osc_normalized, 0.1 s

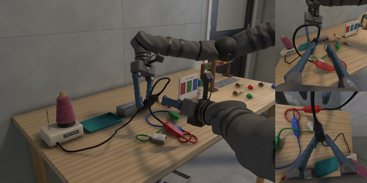R 621 49 890, -21 49 -85, 32 85 41, 25. L 497 84 930, 74 -65 -18, -66 -66 -35, 42. Camera 291 784 1218, 41 -85 -32, -90 -43 -2

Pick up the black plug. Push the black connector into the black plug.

[0.018, 0.022, -0.020, -0.013, -0.091, 0.072, 1.00, -0.062, 0.003, -0.041, 0.011, 0.061, -0.012, 0.32]
